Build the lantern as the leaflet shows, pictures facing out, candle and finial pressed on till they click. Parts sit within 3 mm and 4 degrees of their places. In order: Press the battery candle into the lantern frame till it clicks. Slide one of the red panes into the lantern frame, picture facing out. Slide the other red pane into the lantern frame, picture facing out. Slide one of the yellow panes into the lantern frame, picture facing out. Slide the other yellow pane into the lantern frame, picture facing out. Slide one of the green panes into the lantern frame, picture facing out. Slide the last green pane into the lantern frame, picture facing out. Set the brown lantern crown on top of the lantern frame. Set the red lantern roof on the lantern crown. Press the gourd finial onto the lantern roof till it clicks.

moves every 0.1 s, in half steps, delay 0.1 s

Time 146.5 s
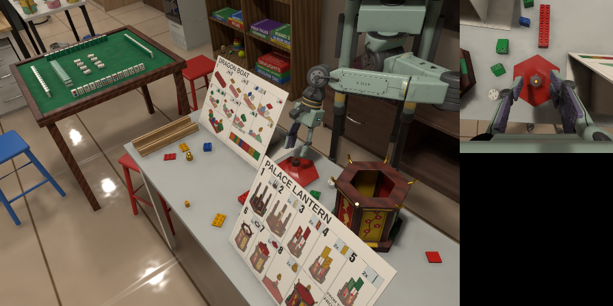C541 R539693477469592475438500578049e641638457

hold
hold
R500514500
R500528500500500500491
R500540500
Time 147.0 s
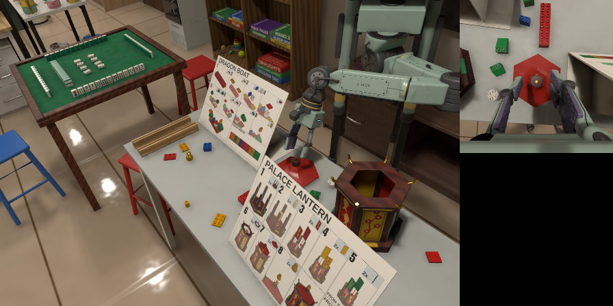C541 R539696477469592475438500578049e641639456

R500546500
R500544500
R500534500
R502518501
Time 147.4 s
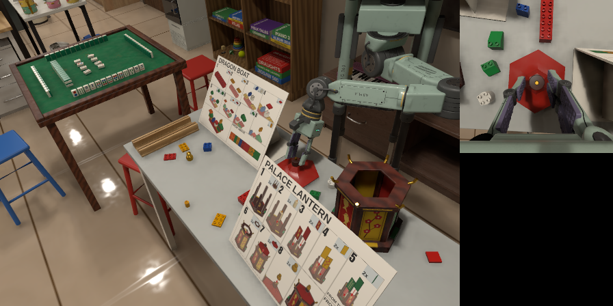C541 R539704476469592475438500578040e641643456

hold
R500500500
R498500499500500500460
hold
hold
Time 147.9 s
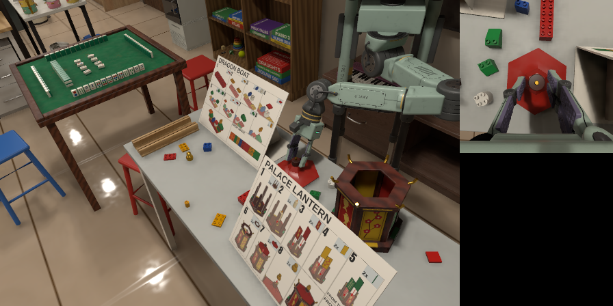C541 R539705477469592475438500578038e641644456

hold
hold
hold
hold
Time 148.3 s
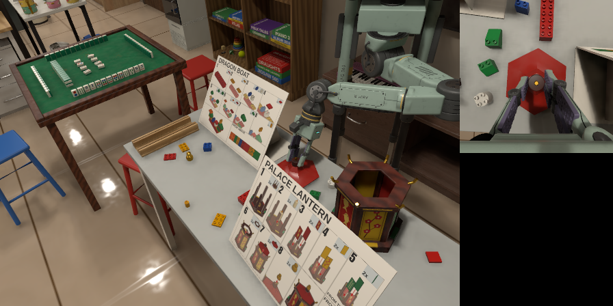C541 R539705477469592475438500578029e641644456

hold
R502480501
R500456500
R502424497
R507402491500498500500e514458511
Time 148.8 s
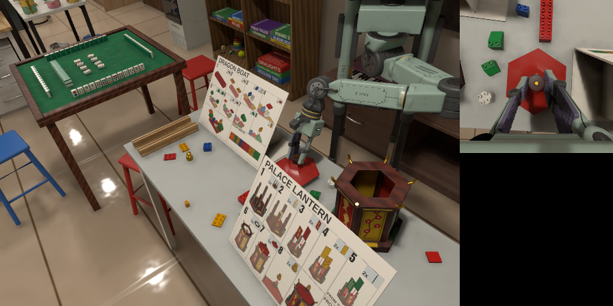C541 R539699477469592476438500578029e641639457

R516388477498494499500e520458513
R523382464498492499500
R528380458498490499500
R529380456500488497500
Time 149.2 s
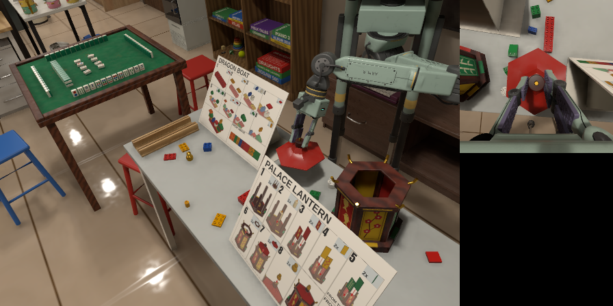C541 R543675471470592474435500576029e647630460

R530382455500488497500
R532382452498488499500
R542398439497488498500
R552416424495488496500
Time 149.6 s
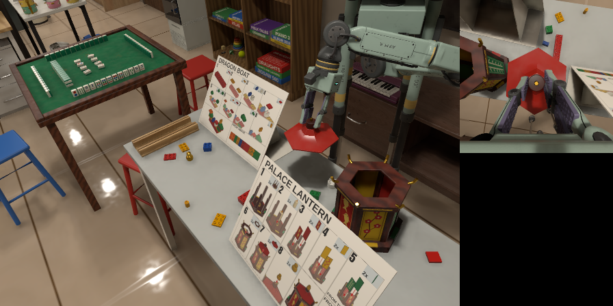C541 R549650461474592471428501570029e651620465

R562448407495488496500e535498514
R569478399495488496500
R573498392497488498500
R573510397497488500500
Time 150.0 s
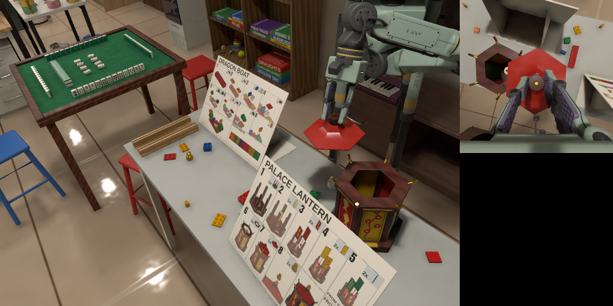C541 R563640441479592467423505563029e660622468

R568522403499490504500
R564530408502492507500
R548540428502494507500
R532548452502496504500
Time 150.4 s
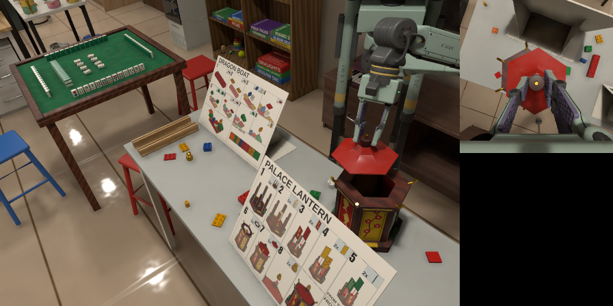C541 R577646421478592467419501558029e668630469

R516550477
R505544494
R500528500
hold
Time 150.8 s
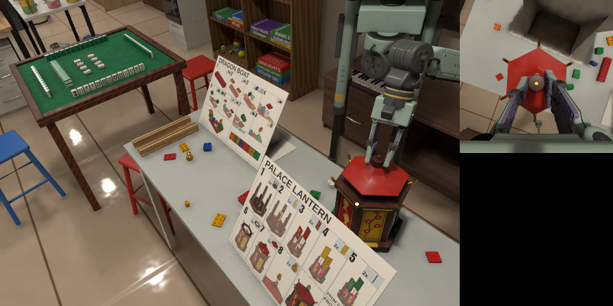C541 R580656416477592467418500557029e671636469

hold
R499498502
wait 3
R500502500
R498506499503498500500
